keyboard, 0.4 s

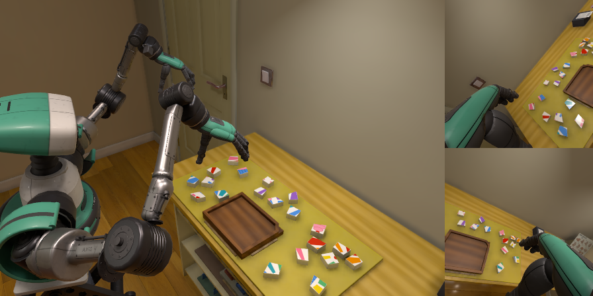R -12 500 716, 0 100 0, 96 0 27, 96, tips 15 -12 123, 21 106 124, 4 106 125, -13 107 122, -28 104 102. L -176 473 1117, 0 100 0, -96 0 -27, 96, tips 15 12 123, 21 -106 124, 4 -106 125, -13 -107 122, -28 -104 102. Base. Camera 947, -1 55 83, 100 2 0

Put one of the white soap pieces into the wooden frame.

B 64 -36 3.1
